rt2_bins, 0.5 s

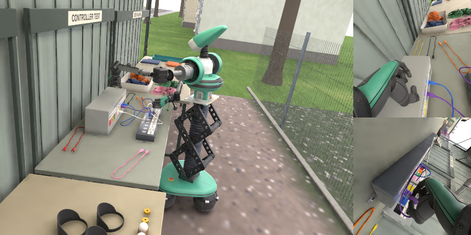R 310 211 903, 91 32 -25, -35 93 -11, 3, tips 18 34 106, 18 58 109, 7 45 63, -10 43 56, -22 42 51. L 484 413 1041, -16 -26 -95, -87 50 1, 14, tips 17 -26 106, 17 -68 108, 6 -43 74, -10 -41 66, -21 -39 60. Base. Camera -731 2049 1646, 38 -85 -36, -88 -45 13

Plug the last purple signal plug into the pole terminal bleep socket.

0 128 129 165 128 128 128 255 127 128 128 128 128 128 128 128 128 128 128 129 128 128 128 128 128 128 128 128 128 216 128 128 128 128 128 128 128 128 128 128 128 128 128 128 128 128 128 128
